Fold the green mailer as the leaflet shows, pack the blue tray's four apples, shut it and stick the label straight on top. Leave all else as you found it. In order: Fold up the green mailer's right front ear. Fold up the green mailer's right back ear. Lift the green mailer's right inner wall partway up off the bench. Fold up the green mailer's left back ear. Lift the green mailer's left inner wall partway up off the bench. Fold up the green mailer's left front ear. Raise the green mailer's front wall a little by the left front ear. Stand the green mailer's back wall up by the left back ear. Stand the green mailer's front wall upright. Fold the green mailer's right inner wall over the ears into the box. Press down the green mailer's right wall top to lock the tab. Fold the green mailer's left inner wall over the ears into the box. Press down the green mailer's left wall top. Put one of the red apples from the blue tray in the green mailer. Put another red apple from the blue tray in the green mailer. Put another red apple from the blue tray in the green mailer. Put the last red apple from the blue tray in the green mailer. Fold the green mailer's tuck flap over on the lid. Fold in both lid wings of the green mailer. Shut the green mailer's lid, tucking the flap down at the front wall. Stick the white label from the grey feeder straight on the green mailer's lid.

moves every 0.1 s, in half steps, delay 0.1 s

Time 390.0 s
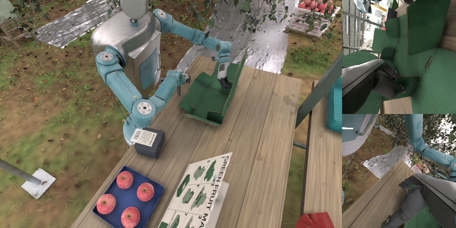C551 R505689459505599509548489587096t515488623i521604625m504606625e460639369 L571686455545586477546500589000t515462624i522449625m503450625e533657549

hold
hold
hold
hold
hold
hold
hold
hold
hold
Li497513494m501508496
hold
hold
hold
L502508501
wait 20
Lt507478491i498514494
Lm502509495
R503506499 Lt507472487i498518491m502511494
R508518496 Lt507471485i499519490
R516520491
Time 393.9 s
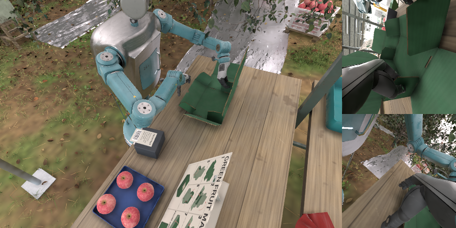C551 R505690459506599509548489587096t515488623i521604625m504606625e460640369 L571686455545586477546500589000t514462624i520450625m502450625e533657549

R525500488 Lt508470485
R532476485
R535462485
R537460482 Lm503512493
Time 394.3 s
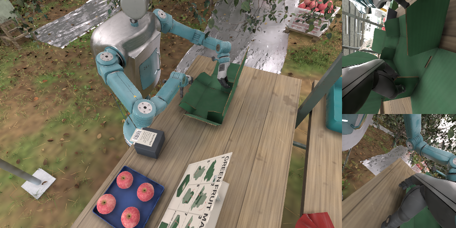C551 R510689457505599509547489587096t515488623i521604625m505606625e461637369 L571686455545586477546500589000t514462623i520450625m502450625e533657549

R541464479
R546470476m497501500 L499506502499500497500
R549476475 L496508502493500485500
R551484474 L493508503487498477500
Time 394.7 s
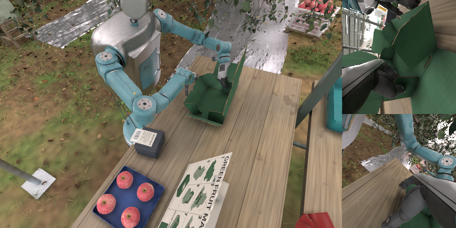C551 R518682453505599510547489588096t515488623i521604625m507606625e463632369 L571686455547585476546500589000t515462624i520450625m508450625e532658550

R552492473m496500500e513488509 L493510503485498473500
R547496474m495500500 L493510503486500471500
R527500485m496499500 L493510503486500471500
Rm496499500 L494510501484500470500
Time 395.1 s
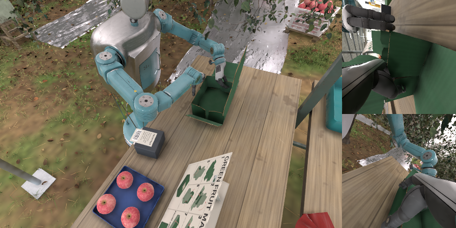C551 R527679448506599510547489588096t515488623i521604625m504608625e465631371 L571686455563571468546500589000t515462624i520450625m508450625e527662557

Rm497498500 L493510503484498470500
L493512503486498474500
L493512503490500479500
Rm498499501 L493514503493500485500t508470485i499517492m497513492
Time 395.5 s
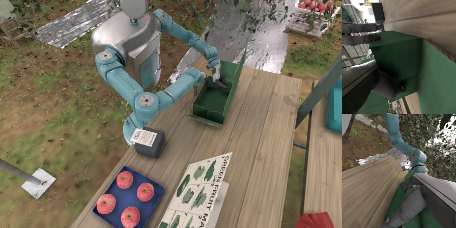C551 R528679448506599510547489588096t515488623i521604625m503607625e465631371 L570687455576553462545501589000t516462624i520450625m508450625e522667561

L492520504495500487500
Rm499498501 L492524504495502487500t503471486i499520490m498510494
L494526505
hold
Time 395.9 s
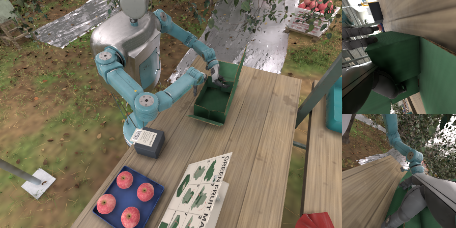C551 R528679448506599510547489588096t515488623i521604625m503607625e465631371 L570686455578549461545501589000t517462624i521450625m505451625e521667561

hold
hold
R502502497m499498500
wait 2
Rm499498500
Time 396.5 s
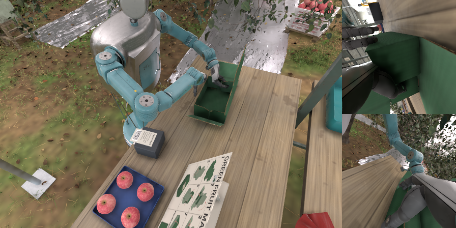C551 R528679448506599510547489587096t515488623i521604625m504606625e465631371 L570686455577550461545500589000t516462624i520451625m508451625e521667561

hold
hold
hold
Rm499498501
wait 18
Rm499498500
hold
hold
Rm499499500
hold
hold
Rm498499500
hold
hold
hold
hold
hold
hold
hold
hold
Rm498498501
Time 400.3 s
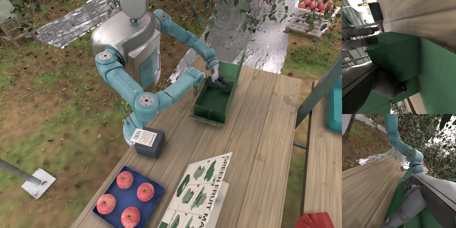C551 R528679448506599510547489588096t515488623i521604625m504606625e465631371 L570686455577550461545500589000t516462624i520451625m508451625e521667561

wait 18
Rm498498500
hold
hold
R472478488502504501500
R444452476503504499500t500509502i500498501m499496500
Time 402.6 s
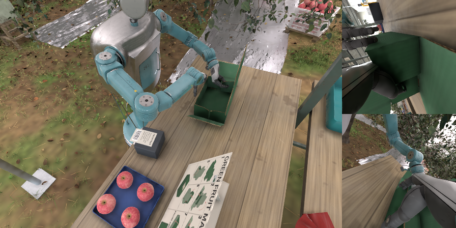C551 R527679448506599510547489587096t515488623i521604625m504606625e464630369 L570686455577550461545500589000t516462624i520451625m508451625e521667561

R441434455505504496500t500514502i500492501m501492500
R460430439508506496500t500517501i500489500m502488500
R474432424509506497500t500513500i500489500m501488500 L498524503495500489500
R479436418509506497500t500511500i500491499m500488500
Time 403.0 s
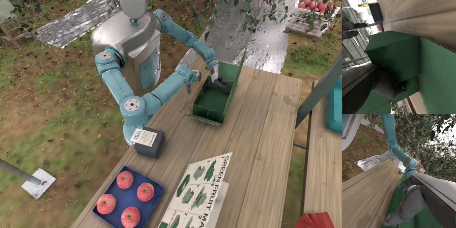C551 R517665437509599514551484585077t515503625i521594626m504596625e449625359 L570686455577550461545500589000t516462624i520451625m508451625e521667561

R487450409508506496500t500512500i500489500m500488500e427484469
R497464401507504497500t500515500i500489500m500488500e435490478
R506478395507504497500t500513500i500488500m500488500e451498486
R509486395t500510500i500488500m500488500
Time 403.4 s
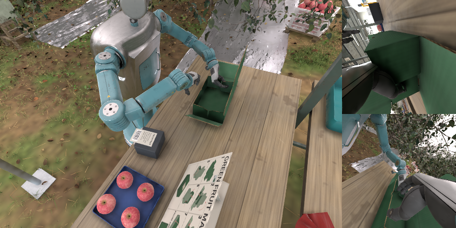C551 R515656420512598518553478582053t515515624i521583625m504583625e437623354 L570686455577550461545500589000t516462624i520451625m508451625e521668561

R510490393504504498500t500508500i500488500m500488500
R512488394t500501500i500498500m500499500
R510490393504504498500t501512497i500492498m500496499
R512490394t500502500i500496500m500496500
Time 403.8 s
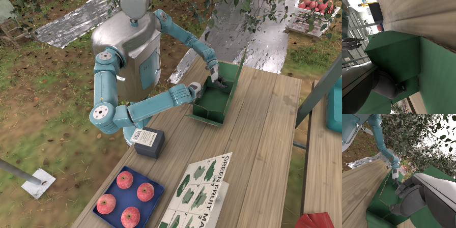C551 R516653398515597521554474580030t515526625i521570626m504570625e430624353 L570686455577550461545500589000t516462624i520451625m508451625e521668561

R510490393502504497500t500508498i500492499m500495499e503492499
R512490394502504497500t499497501i500501501m500499500
R511502396506504495500t500502500i500498500m500499500
R509522405513502492500t501511497i500493498m500495499
